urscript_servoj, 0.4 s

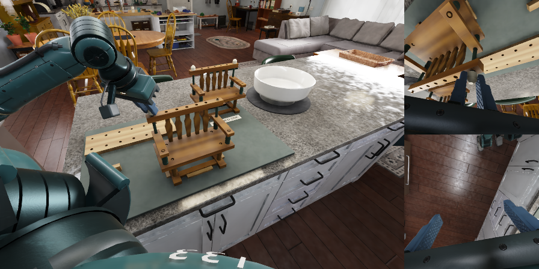R joints 155 63 -117 103 -55 115 -139, 337 -333 407, 0 0 -100, 0 100 0, 110. L joints 125 101 -100 137 82 -94 49, 340 403 244, 45 13 -88, -26 97 0, 17. Torso joints 485. Base. Head 36 41. Camera 98 50 501, 61 44 -65, 59 -81 0
servoj([2.7042, 1.0968, -2.0409, 1.7975, -0.9575, 2.0030, -2.4232]) # right
rq_move(0) # right
servoj([2.1841, 1.7634, -1.7409, 2.3916, 1.4279, -1.6443, 0.8590]) # left
rq_move(215) # left
set_torso([0.485])
set_base([0.000, 0.000, 0.0000])
set_head([0.6265, 0.7138])

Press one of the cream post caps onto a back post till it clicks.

servoj([2.7035, 1.0954, -2.0410, 1.7968, -0.9574, 2.0024, -2.4232]) # right
servoj([2.1697, 1.7731, -1.7521, 2.3969, 1.4099, -1.6256, 0.8570]) # left
rq_move(254) # left
set_base([0.000, 0.000, 0.0001])
